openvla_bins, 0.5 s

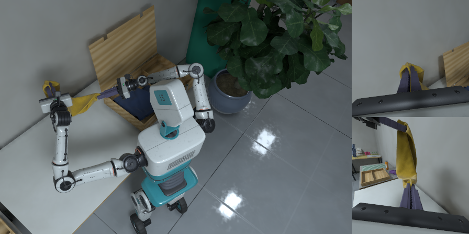R -428 -116 1602, -94 33 1, -26 -77 59, 3. L -605 -147 1364, -50 -59 63, 86 -29 41, 4. Base. Camera 2528, 13 -56 -82

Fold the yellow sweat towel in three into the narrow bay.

160 93 86 133 170 100 0 99 172 163 120 137 131 1 128 128 128
